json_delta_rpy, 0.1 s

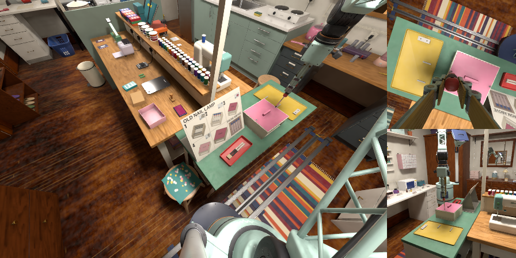R 865 59 1070, -1 0 -100, -98 21 1, 31. Base. Camera 41 245 1565, 48 27 -84, 50 -87 0

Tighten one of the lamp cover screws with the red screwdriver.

{"arm": {"position": {"x": -0.2, "y": -0.9, "z": 0.0}, "rotation": {"roll": 0.3, "pitch": 0.2, "yaw": -8.9}, "grip": 0.00}}
